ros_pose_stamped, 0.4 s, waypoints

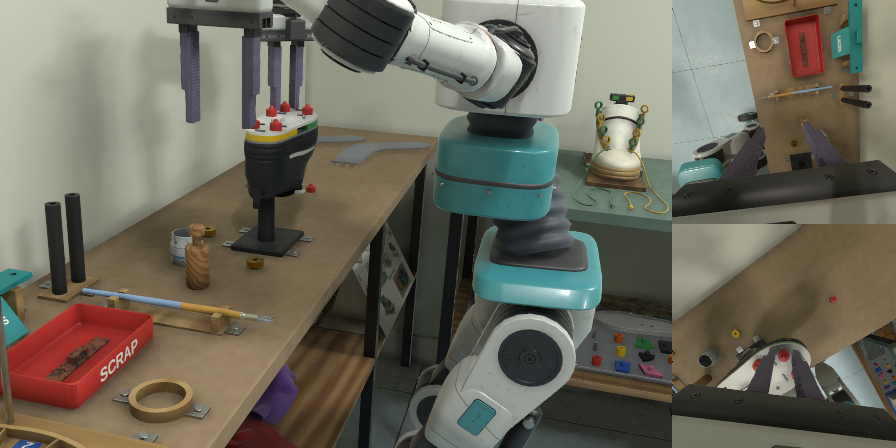R 456 -79 237, 0 0 -100, -66 -75 0, 30. L 392 362 291, 0 0 -100, 100 -1 0, 70. Base. Camera -19 1282 485, 24 -91 -32, -96 -27 4
right_pose: {position: {x: 0.4557, y: -0.0790, z: 0.2366}, orientation: {x: 0.936, y: -0.353, z: 0.001, w: 0.000}}
right_gripper: {position: 0.0296}
left_pose: {position: {x: 0.3925, y: 0.3621, z: 0.2913}, orientation: {x: 0.711, y: 0.703, z: 0.000, w: 0.001}}
left_gripper: {position: 0.0698}
base: {forward: 0.0000, left: 0.0000, turn_left: 0.000}

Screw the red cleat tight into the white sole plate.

right_pose: {position: {x: 0.4557, y: -0.0788, z: 0.2357}, orientation: {x: 0.992, y: 0.124, z: 0.001, w: 0.001}}
left_pose: {position: {x: 0.3924, y: 0.3622, z: 0.2913}, orientation: {x: 0.711, y: 0.703, z: 0.000, w: 0.002}}
